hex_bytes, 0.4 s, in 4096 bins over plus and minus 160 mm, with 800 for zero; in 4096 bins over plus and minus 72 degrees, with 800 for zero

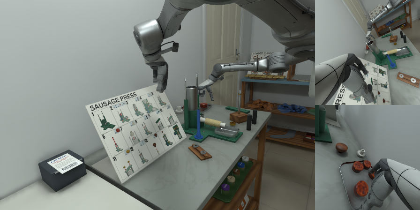R 293 407 1357, 0 100 0, -100 0 6, 72, tips 9 -10 133, 16 109 135, 7 47 81, -11 43 71. L 9 180 768, 0 100 0, -21 0 -98, 20, tips 16 -25 122, 17 -76 123, 7 -47 80, -11 -43 71. Base. Camera 1202, -2 30 96, 100 7 0

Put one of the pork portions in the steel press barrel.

8027F484680080080080881F8AF80780174580B800800800800800800800800800800800800D03800800800800800800800800800800800800800800800
